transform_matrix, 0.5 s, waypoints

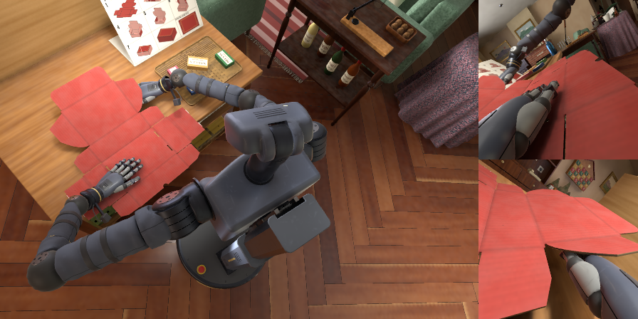R 641 106 768, 11 33 -94, 29 89 35, 30, tips 53 104 75, 27 144 96, 4 154 102, -17 145 98, -40 121 88. L 353 308 730, 6 -42 -91, -37 83 -41, 30, tips 56 -104 74, 27 -144 97, 4 -154 102, -19 -145 96, -40 -123 84. Base. Camera -82 271 1917, 24 -32 -91, -52 -84 16
right matrix: -0.950 0.291 0.112 0.641 0.312 0.891 0.330 0.106 -0.004 0.349 -0.937 0.768; gripper: 0.030; thumb: 0.053 0.104 0.075; index: 0.027 0.144 0.096; middle: 0.004 0.154 0.102; ring: -0.017 0.145 0.098; little: -0.040 0.121 0.088
left matrix: -0.926 -0.373 0.058 0.353 -0.362 0.833 -0.418 0.308 0.107 -0.408 -0.907 0.730; gripper: 0.030; thumb: 0.056 -0.104 0.074; index: 0.027 -0.144 0.097; middle: 0.004 -0.154 0.102; ring: -0.019 -0.145 0.096; little: -0.040 -0.123 0.084
base: 0.000 0.000 0.000

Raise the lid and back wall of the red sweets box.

right matrix: -0.982 0.176 0.066 0.647 0.188 0.923 0.335 0.124 -0.002 0.342 -0.940 0.798; gripper: 0.029; thumb: 0.057 0.104 0.073; index: 0.027 0.144 0.097; little: -0.040 0.123 0.085
left matrix: -0.911 -0.412 0.007 0.351 -0.379 0.830 -0.409 0.305 0.162 -0.375 -0.913 0.724; gripper: 0.027; thumb: 0.055 -0.104 0.075; middle: 0.006 -0.147 0.109; ring: -0.015 -0.132 0.109; little: -0.040 -0.118 0.090
